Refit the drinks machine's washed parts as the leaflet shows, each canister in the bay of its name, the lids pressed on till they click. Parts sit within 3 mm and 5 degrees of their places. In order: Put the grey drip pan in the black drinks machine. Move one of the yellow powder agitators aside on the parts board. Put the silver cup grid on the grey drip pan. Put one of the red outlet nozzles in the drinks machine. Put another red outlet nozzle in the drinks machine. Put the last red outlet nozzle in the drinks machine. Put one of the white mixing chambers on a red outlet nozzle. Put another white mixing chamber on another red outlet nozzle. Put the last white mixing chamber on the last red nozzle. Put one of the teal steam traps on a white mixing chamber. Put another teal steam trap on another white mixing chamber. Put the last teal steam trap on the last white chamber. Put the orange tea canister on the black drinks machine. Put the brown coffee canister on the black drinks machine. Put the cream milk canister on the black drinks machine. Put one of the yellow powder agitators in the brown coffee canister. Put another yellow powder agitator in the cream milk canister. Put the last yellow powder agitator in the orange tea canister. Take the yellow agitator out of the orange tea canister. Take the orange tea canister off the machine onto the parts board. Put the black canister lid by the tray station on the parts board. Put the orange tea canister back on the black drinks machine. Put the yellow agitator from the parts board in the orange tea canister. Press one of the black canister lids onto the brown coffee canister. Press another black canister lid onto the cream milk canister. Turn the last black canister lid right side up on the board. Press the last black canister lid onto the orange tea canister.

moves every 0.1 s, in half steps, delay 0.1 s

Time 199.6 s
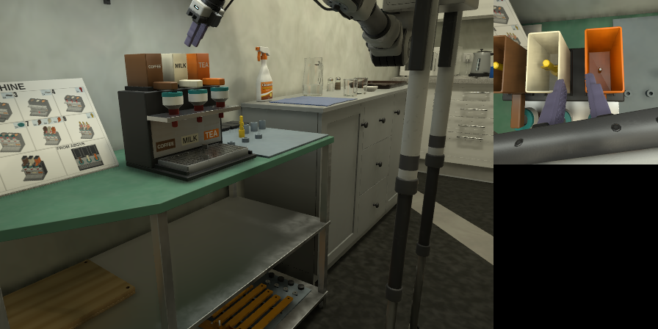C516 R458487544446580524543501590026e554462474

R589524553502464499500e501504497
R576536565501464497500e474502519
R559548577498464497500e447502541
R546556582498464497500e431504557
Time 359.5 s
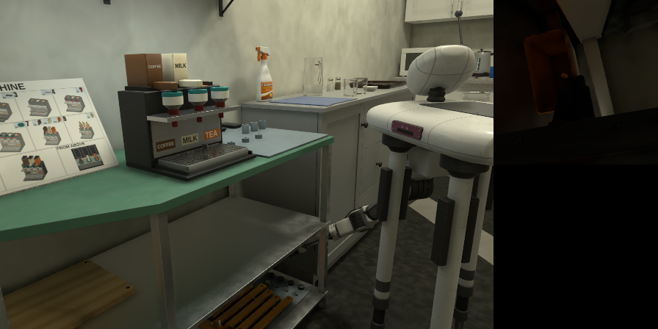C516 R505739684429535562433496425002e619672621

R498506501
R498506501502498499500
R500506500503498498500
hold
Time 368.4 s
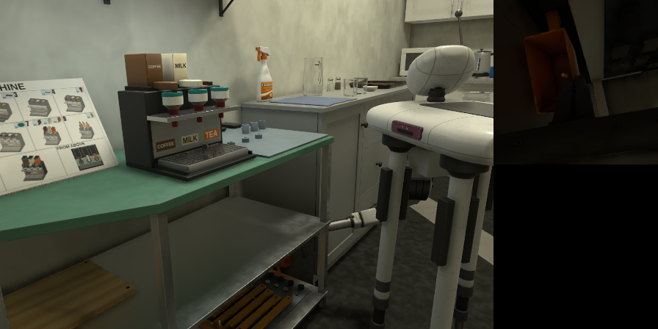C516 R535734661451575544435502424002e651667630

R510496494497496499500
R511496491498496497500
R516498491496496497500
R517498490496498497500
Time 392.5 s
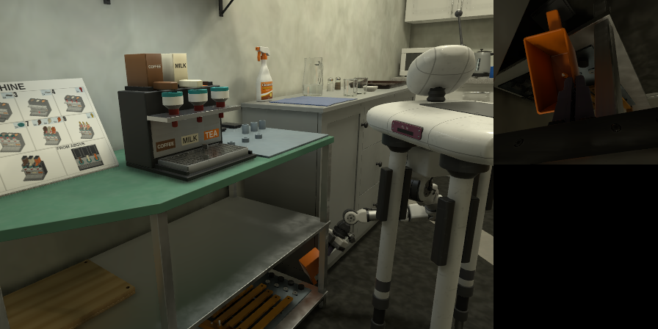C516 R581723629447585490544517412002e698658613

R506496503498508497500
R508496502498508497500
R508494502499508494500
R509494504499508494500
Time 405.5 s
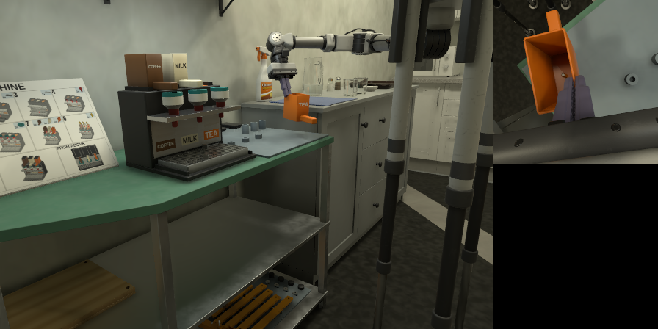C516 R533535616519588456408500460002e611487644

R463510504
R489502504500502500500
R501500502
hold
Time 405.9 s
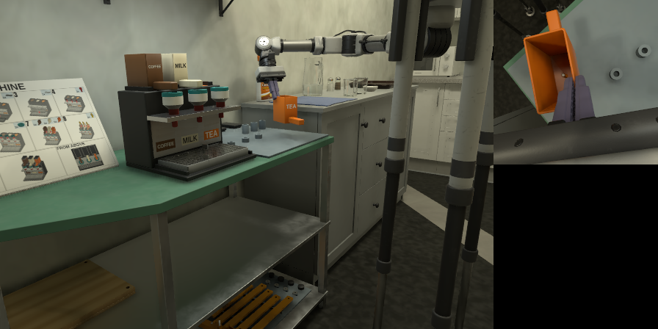C516 R526537617519587455407501463002e607488642

R500502500
R500520500
R502540499
R503552498
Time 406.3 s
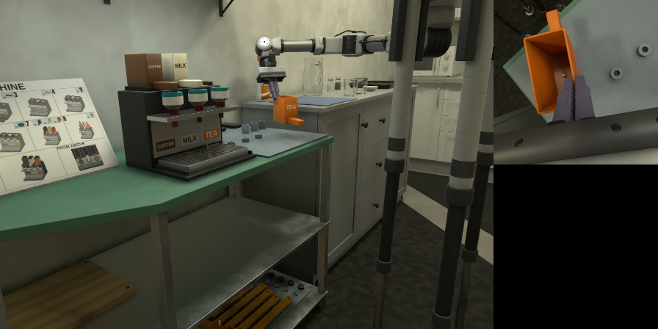C516 R526538617519587455407500463002e607489642

R502552499
R502540499
R500526500e497506499
R500518500
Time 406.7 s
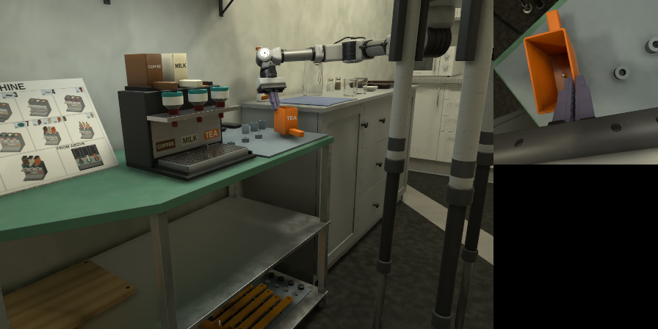C516 R527549617519587455407500462002e607495642

R500514500499500498500
R500508500
hold
hold
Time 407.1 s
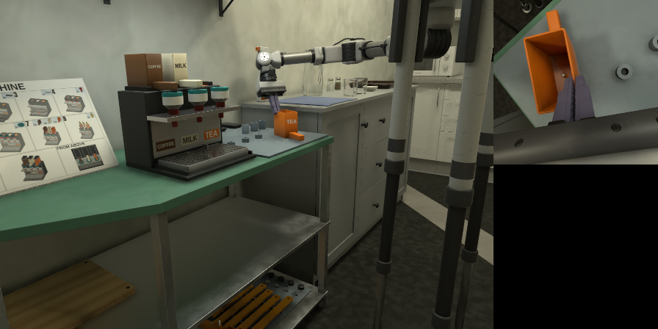C516 R527552617519587454407501463002e606495642

R500504500498500501520
hold
hold
hold
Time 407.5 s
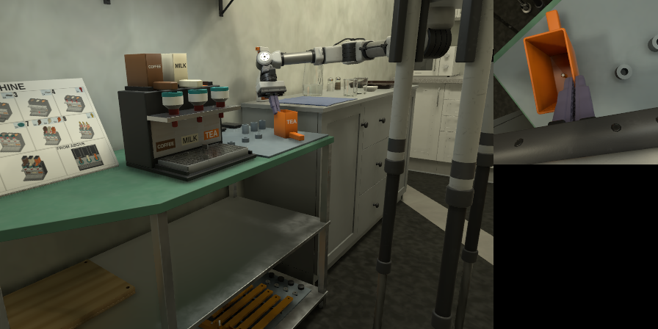C516 R527552617519587454407500463005e607495642

hold
hold
R498488501
R497472506
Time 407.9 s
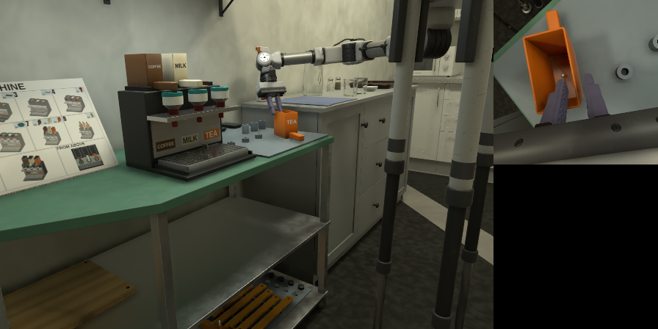C516 R527552617519587454407500463022e607496642

R495460512
R494454515
R501446511
R515436503
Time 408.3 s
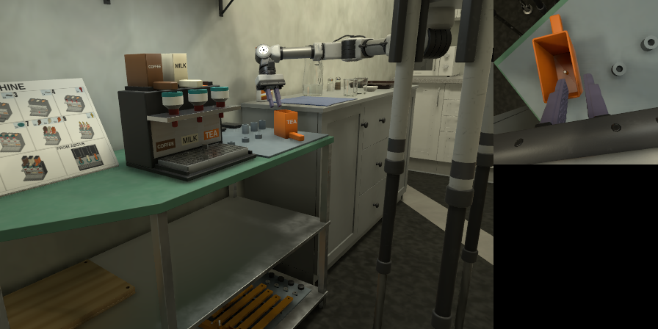C516 R526542619519587454407500463022e606491642

R529430495e527460512
R537426488502500499500e535452513
R538432486
R532442487
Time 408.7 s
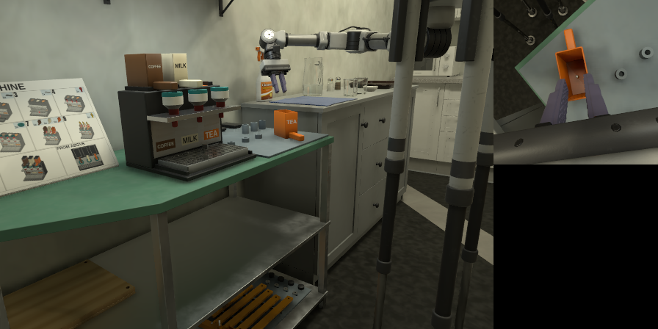C516 R533527617519587455407501463022e613483644

R523460492
R511482496
hold
hold
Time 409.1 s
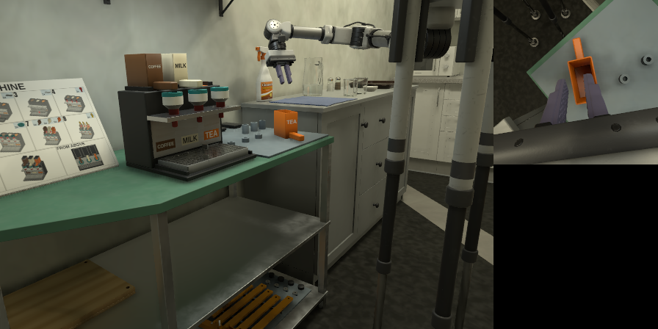C516 R536522616519587455407501463022e615481645

R527496499500508500500
R556492498500518500500
R585488501500526500500e609490524
R598486498502530499500e627486518
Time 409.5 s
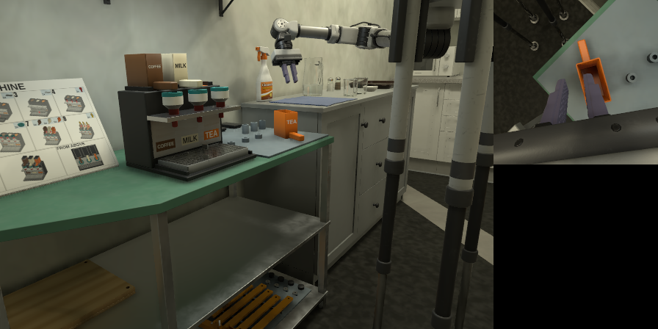C516 R546521616514587453404501473022e628480648

R604486497502532499500e631486509
R606486498502532499500e637490499
R606486500502532499500e638494489
R607486502502532499500e634492478
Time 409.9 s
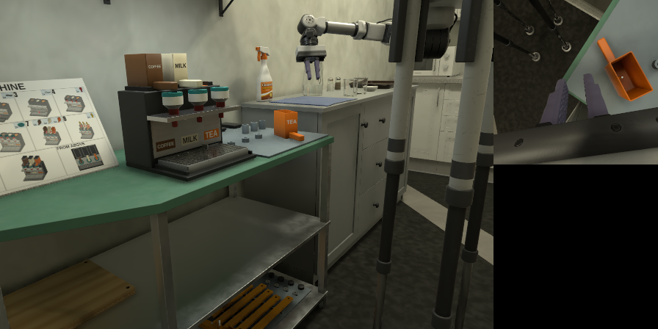C516 R568518615503588453400501496022e657478648

R606490505501530497500e635496468
R606494509499530498500e633496455
R606498514500528500500e632506445
R606500517502526499500e622506436
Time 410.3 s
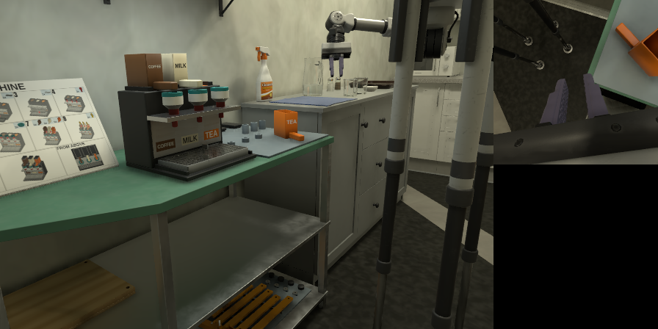C516 R590517617493588454402501518022e685478639

R605502519502526499500
R603506525501524497500
R603510529501522497500
R602512530502520499500
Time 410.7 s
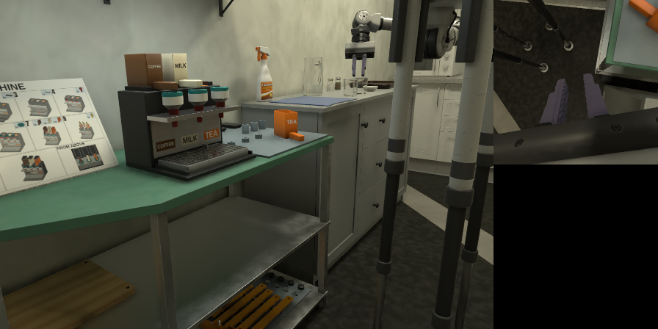C516 R612518622485589456406502535022e707481623

R603512532502520499500
R603512532502520499500e566518413
R601514533501520497500e556512416
R601514533501520497500e551510414
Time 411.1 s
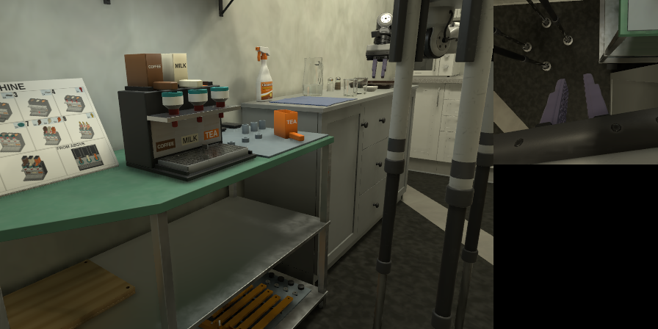C516 R634520628479589460413501549022e722486604

R601514533502522499500e540492416
R603512532502522499500e534478417
R603512532502520499500e524482429
R602514535500520500500e520480434
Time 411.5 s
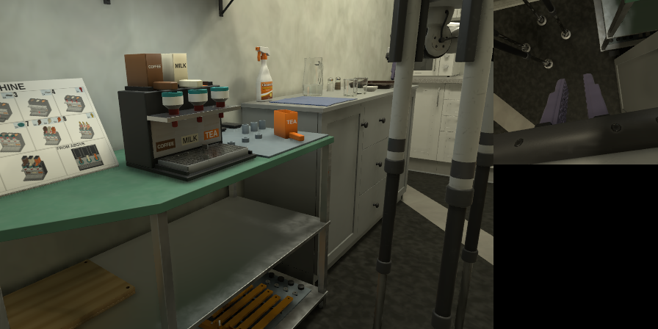C516 R653523634474590464420501560022e728484591

R602512535502520499500e513470442
R604512534501520497500e510480453
R601512533501520497500e509500463
R598514532502520499500e507510471
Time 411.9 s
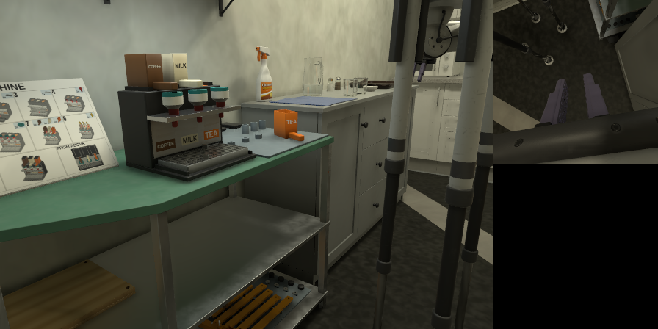C516 R675525641469590468430501571022e731480578

R584512527502518499500e504508479
R565508521502514499500e502502487
R535504513
R512502505
